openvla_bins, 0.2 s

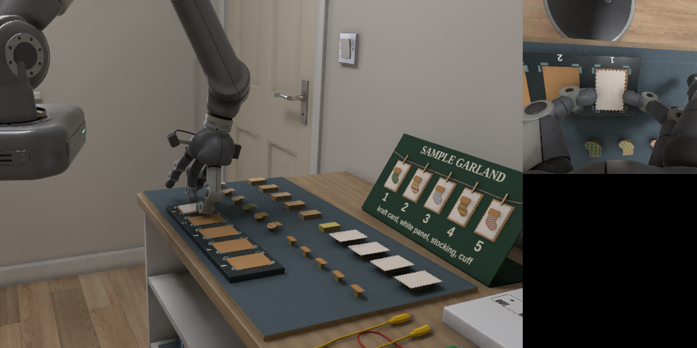R -142 69 1238, -27 94 22, -41 -31 86, 37, tips 0 -31 158, 30 118 162, 0 29 160, -30 115 165. Base. Camera 427, 2 -96 -26

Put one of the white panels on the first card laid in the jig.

128 128 128 128 128 128 57 128 128 128 128 128 128 128 128 128 128 126 130 128 128 128
